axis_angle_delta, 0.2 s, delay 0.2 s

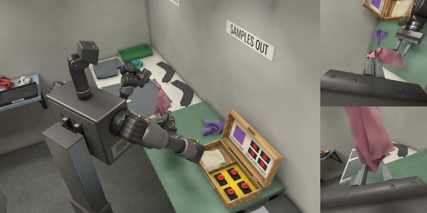R 574 21 169, 63 75 -17, 76 -65 -3, 36. L 584 56 383, 51 -55 -66, -63 29 -72, 2. Base. Camera -523 -954 1376, 59 53 -61, 61 -79 -9

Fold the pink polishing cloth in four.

right position: 0.2 0.1 0.0; gripper: 1.6
left position: 0.0 0.0 0.0; rotation: 0.71 -0.24 -0.66 0.1; gripper: 0.0
base: 0.0 0.0 0.0
